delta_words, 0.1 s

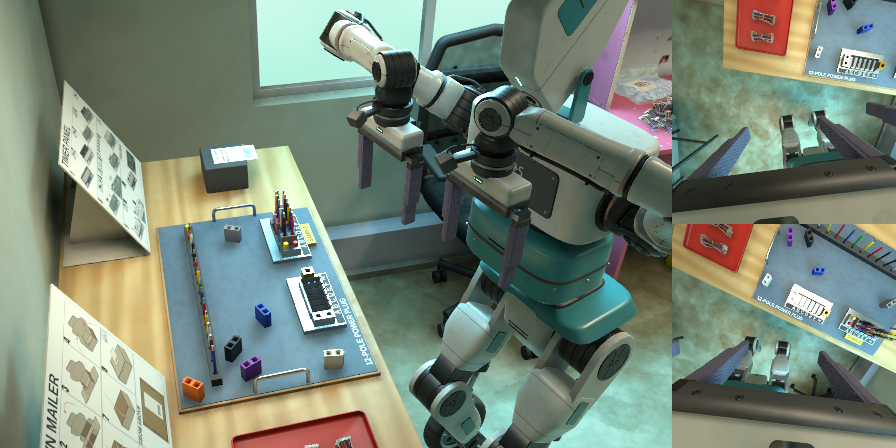R 108 745 1130, 0 100 0, -54 0 84, 128. L 244 720 931, 0 100 0, -54 0 84, 128. Base. Camera 1035, 1 58 81, 100 -2 0

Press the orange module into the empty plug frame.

R right 0 tipaway 0 L right 0 tipaway 0 B511500569
